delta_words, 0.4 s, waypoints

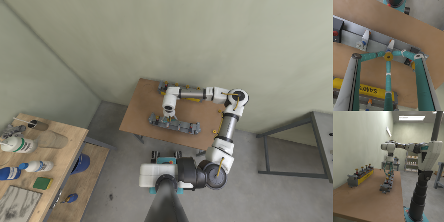R 15 927 342, 0 100 0, -92 0 39, 27, tips 0 -19 200, 17 10 200, -18 10 199. Base. Camera 1031, 0 91 41, 100 0 0

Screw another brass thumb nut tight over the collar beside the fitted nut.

R left 1 cw 6 close 21t500523491i472483487m526484488 B500500500
